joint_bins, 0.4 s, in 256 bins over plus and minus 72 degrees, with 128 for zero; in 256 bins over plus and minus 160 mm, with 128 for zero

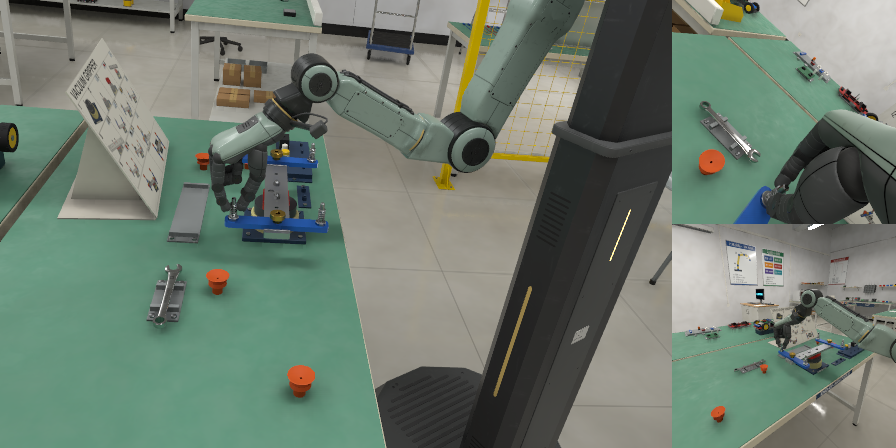R joints -73 14 104 0 -77 0, 232 567 930, 1 5 -100, 30 95 5, 0, tips 20 43 149, 22 71 150, 8 53 78, -13 51 69. Torso joints 703. Base. Camera -626 1004 1432, 69 -54 -48, -56 -82 11

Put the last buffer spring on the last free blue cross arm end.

128 128 128 128 128 128 6 128 122 129 127 134 129 128 128 128 128 128 128 128 128 128 128
